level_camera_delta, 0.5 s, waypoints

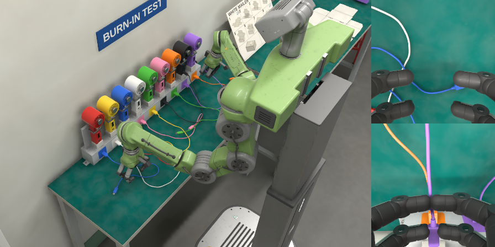R 157 1435 1696, -18 97 14, -61 0 -79, 0, tips 18 -8 129, 18 5 128, -18 12 131, -18 -12 131. L -170 1421 1047, 0 100 0, -61 0 -79, 38, tips 18 27 131, 18 -27 131, -18 -27 130, -18 27 130. Base. Camera 1531, 2 73 68, 100 -3 0

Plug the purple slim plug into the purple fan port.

R490502508500501501500t500519484i500473476m500465470r500534470 L501500500500500500501t501501500i500500500m500500500r500500500 B500500500
